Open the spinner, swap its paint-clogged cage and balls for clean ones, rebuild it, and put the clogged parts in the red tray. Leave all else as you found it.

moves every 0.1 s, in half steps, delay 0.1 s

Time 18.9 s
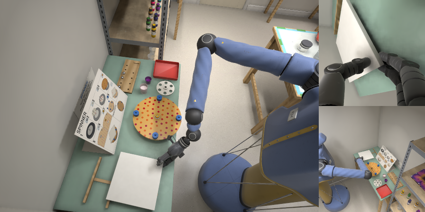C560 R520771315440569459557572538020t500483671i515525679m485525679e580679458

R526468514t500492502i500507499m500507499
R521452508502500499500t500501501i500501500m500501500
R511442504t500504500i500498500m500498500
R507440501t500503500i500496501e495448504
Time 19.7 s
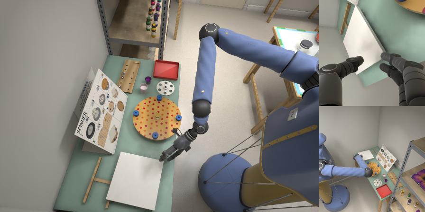C560 R525755319441570460558571540041t500468677i515531678m485531678e580664461

hold
Rm500501500
Rt500491503i500509503m500509503
Rt500472506i500528506m500528506
Rt500452503i500542503m500542503
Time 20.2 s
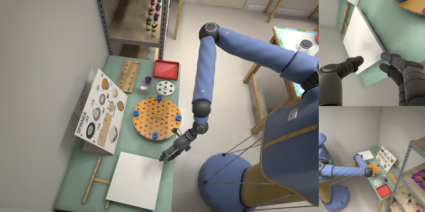C560 R525755319441571460558571540043t500467677i515532678m485532678e580664461

Rt500453498i500550497m500550497
Rt500466494i500536494m500536495
Rt500483495
Rt500492497i500508498
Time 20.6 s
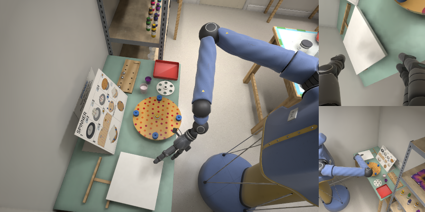C560 R525755319441571460558571540145t500416679i515583680m485583680e580664461

hold
R502496499499502498500t500503499i500495500m500497499
R501482502490514487500t500512500i500488500m500489500
R502466504482526475500t500512500i500489500m500489500
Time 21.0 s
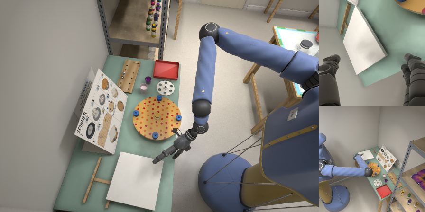C560 R526755319441571461559571539153t500409677i515590678m485589679e580664461

R501458506477534469500t500511500i500489500m500489500
R501460506476538467500t500508500i500489500m500490500e499472503
R499466512475542465500t500506500i500489500m500490500e502476504
R500472513478542466500t500505500i500489500m500490500e500478504
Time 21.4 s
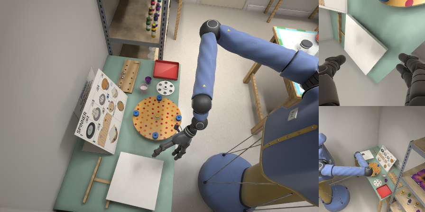C560 R526748321448576461579561513129t500424677i515574679m485574679e580659461

R499482516480542465500t500506500i500489500m500490500
R498486519481544467500t500507500i500489500m500490500
R498492521482546466500t500508500i500489500m500490500
R499492522483546468500t500508500i500489500m500489500
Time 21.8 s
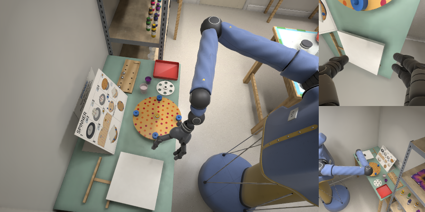C560 R525743325456582464590539478109t500431677i515561678m485563679e580656461

R497492523484548470500t500508500i500489500m500489500
R496496526486548469500t500508500i500488495m500489498e502496505
R495496528489548470500t500509499i500488489m500489492
R494496531489550472500t500509500i500488484m500488487
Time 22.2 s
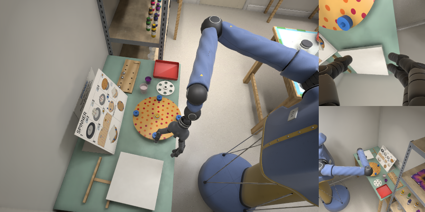C560 R525743330464587468582514445086t500440677i515548678m485550678e581656462

R494498531490550474500t500509500i500489486m500487484
R493498534492552473500t500511493i500489492m500489489
R494498536492552473500t500512488i500491497m500489494e502496504
R492498536493554475500t500512484i500496499m500498498
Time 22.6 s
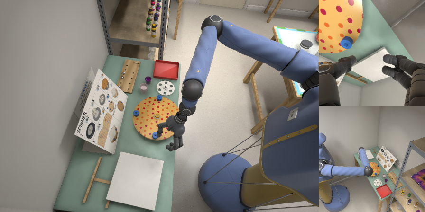C560 R524743338471592473557494418059t500452676i515532661m485533662e581655463

R491500539494554476500t500512487i500497499m500495499
R492500541496554477500t500509493
R492500541496554477500t500507497m500497500
R492500541497554479500t500501503i500498500
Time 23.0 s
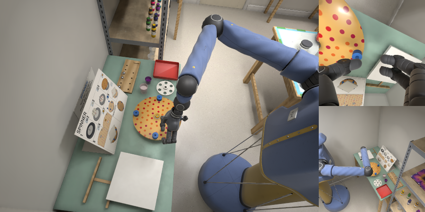C560 R522743347478595478520482404038t500467659i515527660m485528660e582655464

R490500542498556481500t500502501i500493497m500493497
R491500544501556482500t500500499i500499500m500499500
R491500544501556482500t500503498m500501500
R491500544501556482500i500503502
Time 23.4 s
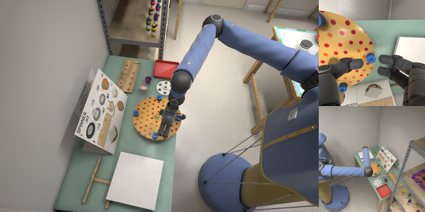C560 R520743356484597484477480405031t500470660i515523658m485523659e583656465

R489500544501556484500i500502501
R489500544503556488500
R489502544503558488500
R489504544503558488500
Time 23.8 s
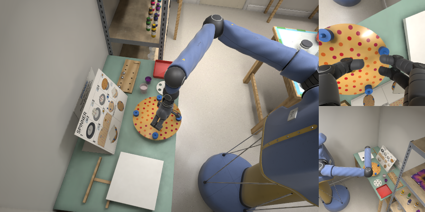C560 R518744366490599489439485422032t500472659i515526660m485526660e583656466

R490510546504558489500
R492514545507556490500
R492518545507558490500
R491520544506556493500
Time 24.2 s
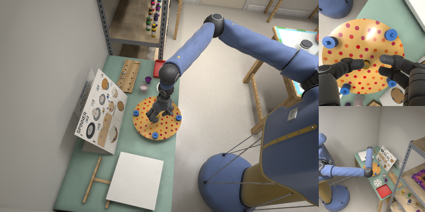C560 R516746377495600495411493454032t500472659i515526660m485526660e584655466

R493520538506550493500e498350477
R494516531504540494500e493316461
R496504524505528496500
hold
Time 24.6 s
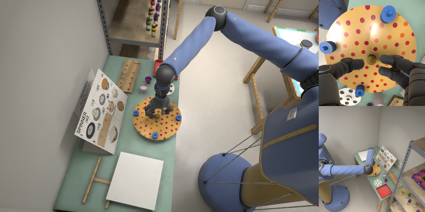C560 R514751383499600499401499485032t500472659i515526660m485526660e583639463

R502502505500504500500
R501498502
R500500500500504500500t500501500
R501514497500524500500t500503499i500498499m500499499
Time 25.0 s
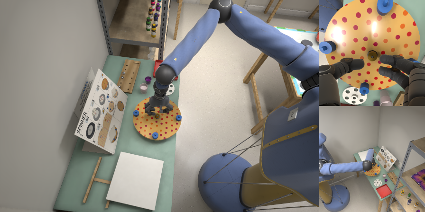C560 R514752386500600500400500493032t500472659i515526660m485526660e583630462

R501532497500544500500t500501500i500499500m500500501
R502542499500548500500t500502499i500498499m500499499
R503544501501540502500t500503499i500497499m500497499e495544502
R502540499501524502500t500500501i500500501m500499500e496532502
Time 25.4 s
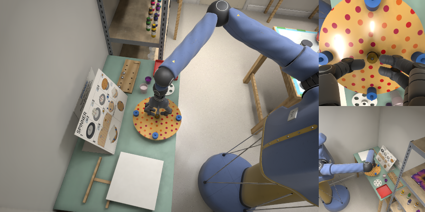C560 R514759387501600500402501521029t500474658i515525660m485526660e582638463

R502536499t500502501i500497501m500497501e495528498
R501522497t500508501i500496501m500491501e497518499
R501506497t500504500i500495500
Rt500498500i500495500m500495500
